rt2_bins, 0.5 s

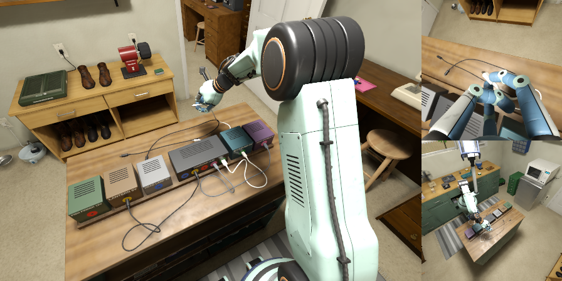R 642 -49 1034, 51 36 -78, -13 -87 -48, 15, tips 0 28 102, 9 -2 142, -9 -2 142. Base. Camera 44 176 1527, 60 -28 -75, -43 -90 0

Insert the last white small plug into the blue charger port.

0 128 123 170 79 82 105 230 128 128 128 128 128 128 128 128 128 128 128 128
